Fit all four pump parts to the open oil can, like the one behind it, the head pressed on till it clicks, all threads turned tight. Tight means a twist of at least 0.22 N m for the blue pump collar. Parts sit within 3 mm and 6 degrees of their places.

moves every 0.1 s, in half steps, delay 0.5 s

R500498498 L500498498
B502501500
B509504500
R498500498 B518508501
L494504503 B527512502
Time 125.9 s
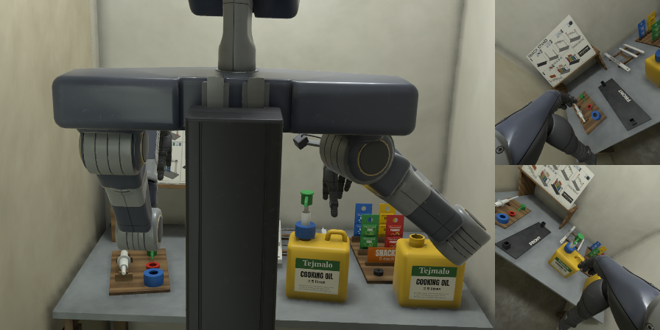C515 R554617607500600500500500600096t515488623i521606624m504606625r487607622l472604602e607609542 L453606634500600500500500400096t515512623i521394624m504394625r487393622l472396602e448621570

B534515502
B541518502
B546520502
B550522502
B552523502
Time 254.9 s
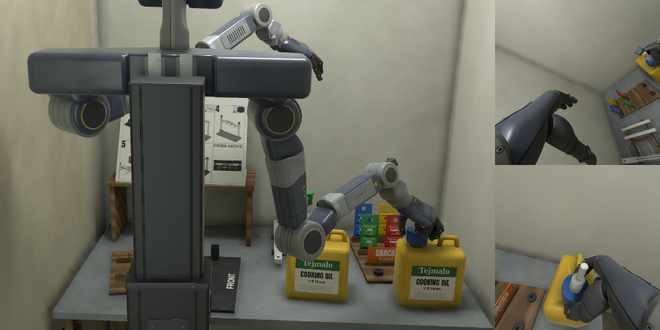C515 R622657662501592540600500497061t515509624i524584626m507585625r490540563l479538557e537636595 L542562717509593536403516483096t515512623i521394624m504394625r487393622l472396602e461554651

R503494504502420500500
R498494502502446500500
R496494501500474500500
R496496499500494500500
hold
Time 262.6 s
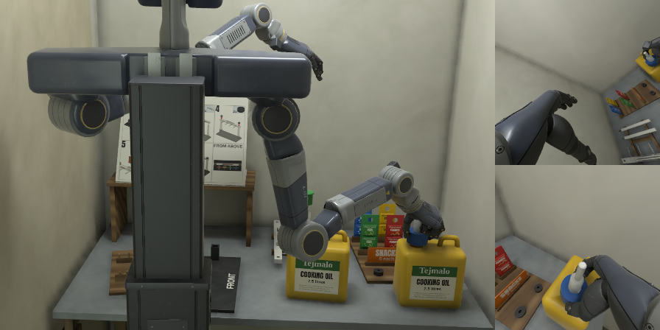C515 R623657661502591541600500494047t515514624i524577625m506576625r491541558l479540553e535636597 L542561716509593536403516483096t515512623i521394624m504394625r487393622l472396602e461554651

R500504498498524500500
hold
R501506496t506531493r500501499
hold
hold
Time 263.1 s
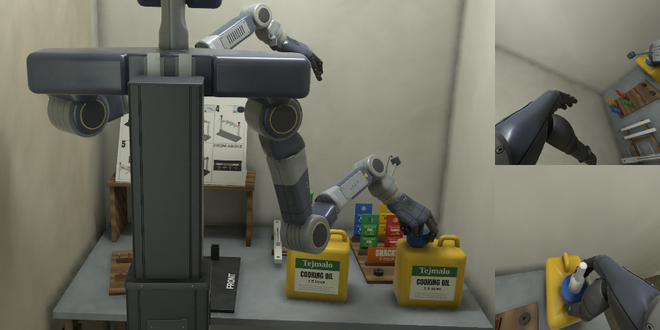C515 R622657662527591531576500435047t513514624i524577625m506576625r490542557l478542551e540634604 L542562717509593536403516483096t515512623i521394624m504394625r487393622l472396602e461553650

Rt507531493i498486497
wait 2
R501506496498494500500t504519497i499491499m500492498
R501504496498484500500t500503500i500499500m500499500
R499502496500482500500t499499500i500501500m500501500
R500500498500482500500t498498500i500503500m500503500
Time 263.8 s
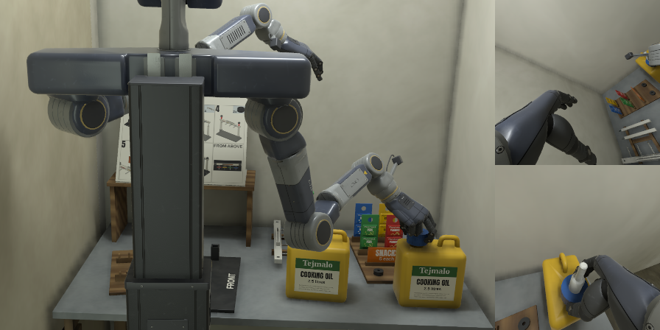C515 R622657662527591531575500433047t513514624i524576625m506577625r490543556l478542551e541634605 L542561717509593536403516483096t515512623i521394624m504394625r487393622l472396602e461554650

R498498498500488500500t498498500i500504500m500504500
R496494499500494498500t499495500i500506500m500507500r500499501l500499501
Rt501492500i500509500m500509500r500499502
R498498498500498500500t502495500r500499505l501498505
Rr500499504l500499503
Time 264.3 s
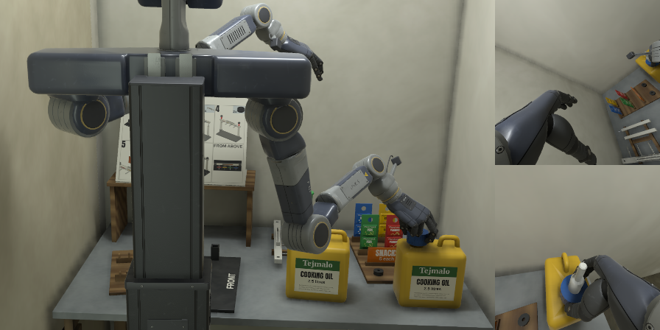C515 R622657661523591534581500442051t514512624i524578625m506577625r490543556l478542551e539635602 L542562717509593536403516483096t515512623i521394624m504394625r487393622l472396602e461554650

Rr500499506l501498506
Rr500499505
Rr500499505l501499504
Rt500501500r500500502
Rr500500501
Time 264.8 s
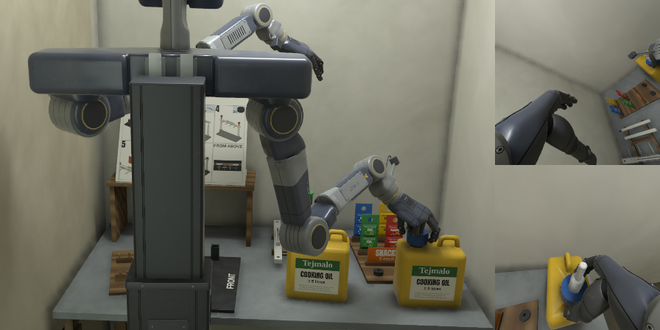C515 R622657662522591534584500446068t514505624i524588625m506588625r490541559l478540554e538635602 L542561717509593536403516483096t515512623i521394624m504394625r487393622l472396602e461554651

hold
hold
R498496498t500505500i500495500m501495500
hold
R500496498t500505500i500495500m500495500
Rt500504500i500495500m500495500
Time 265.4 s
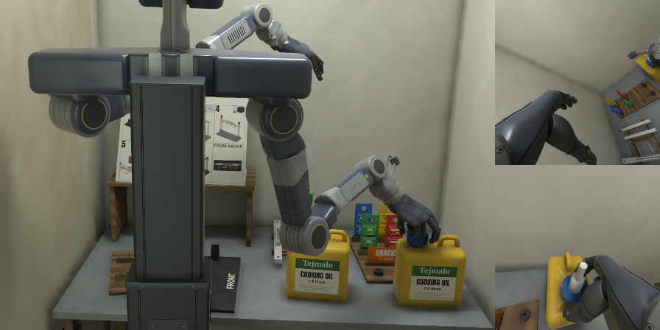C515 R622657662522591534584500446068t515505624i524588625m506588625r490540566l479539559e538635602 L542561717509593536403516483096t515512623i521394624m504394625r487393622l472396602e461554651

R499498496500502500500t500504500i500495500m500495500
R499498496t500504500i500495500m500495500
R501498496500502500500t500499500i500495500m500495500
R501498496500504500500i500495500m500499500
R499500496500512500500i500495500m500501500
R496502499500520500500t500506500i499498500m500498500
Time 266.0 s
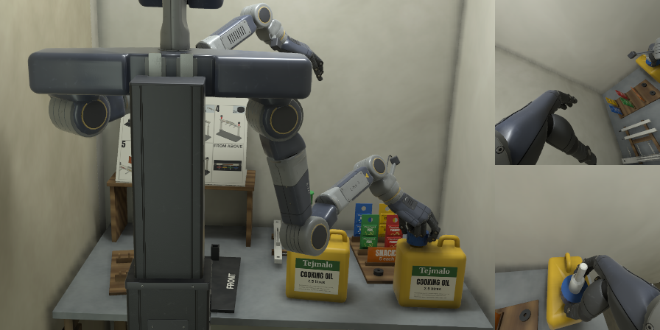C515 R622657662522591534584500446054t515512624i524580625m506580625r490540566l479539559e538635602 L542561717509593536403516483096t515512623i521394624m504394625r487393622l472396602e461554651

R496504501500528500500t501518498i499494499m500492498r500500498l500501498
R496504501500536500500t503529495i498489497m499487496r500500497l500500497
R496504499500538500500t504530494i498486497m499487496l501500497
R495504497500538500500t507531494i498484497m499485496r500500497l501501497
R495504497500534500500t508530494r500500497l501501498
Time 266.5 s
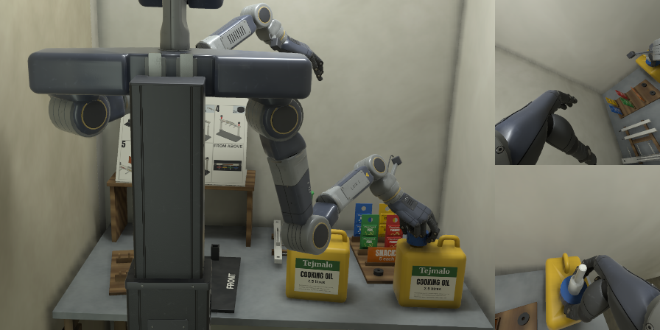C515 R623657661525591532579500439052t514510624i524575626m506578625r490540566l479539559e540634604 L542561717509593536403516483096t515512623i521394624m504394625r487393622l472396602e461554651

R497504496498528500500t510530494l500500498
R497504494498518500500t512529494m499484495r500500497l500500498
R497504494
Rt514529494m499483495r500501497l500501498
Rt515529494i496484496
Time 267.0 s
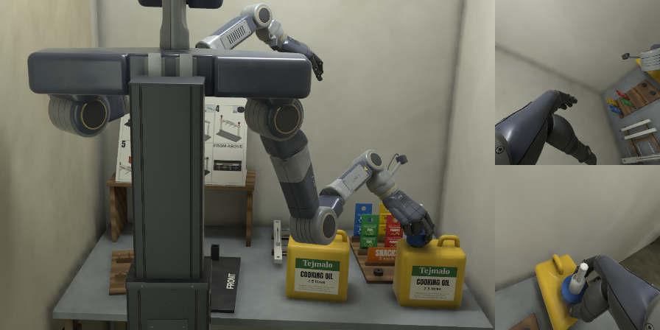C515 R622657662534591523556501417047t509514624i525575626m507576625r491540561l479540555e545631611 L542562717509593536403516483096t515512623i521394624m504394625r487393622l472396602e461554650

hold
Rt516530494r499501499l500501499
hold
Rt517530494r499501499
R499504494500502500500t513523497i497487498m499487497
R497502494500494500500t504508500i499496499m500496499
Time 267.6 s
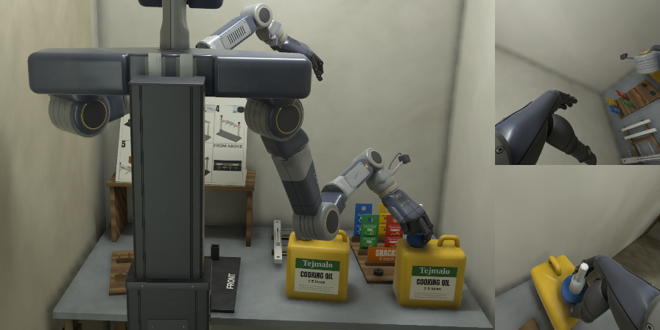C515 R622657662535591521551501414047t509514623i525575626m507576626r491541557l479541552e546631613 L542561717509593536403516483096t515512623i521394624m504394625r487393622l472396602e461554650

R497502496498488500500t499499500i500501500m500501500e497504484
R497500496498484500500t499498500i500502500m500502500
R498498498500484500500t499497500i500503500m500504500
R496496499500488500500t499497500i500504500m500505500
R496494501t502492500i499512500m500510500r500499504l500498504
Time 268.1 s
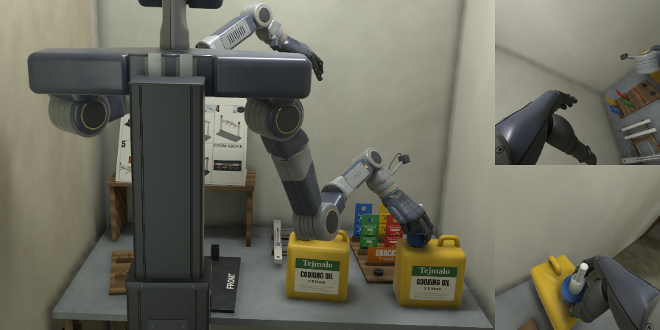C515 R622657662535591522552501415047t510513624i525575626m507576626r490542556l478542551e545631611 L542561717509593536403516483096t515512623i521394624m504394625r487393622l472396602e461554650

R498494498500498498500t504495501i499510500l500499503
Rt504497500r500499507l501498506
Rt503500500i499501499l501499504
Rt502501500r500500504l501499504
hold
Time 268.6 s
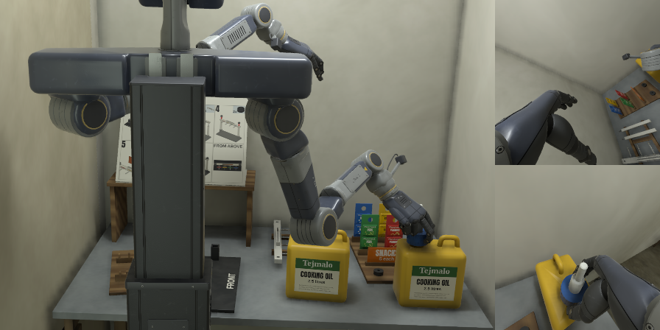C515 R622657662531592525563500422057t510509624i525580626m507581626r490542556l478541551e544632608 L542561717509593536403516483096t515512623i521394624m504394625r487393622l472396602e461554651

Rr500500502
Rl500500501
hold
hold
hold
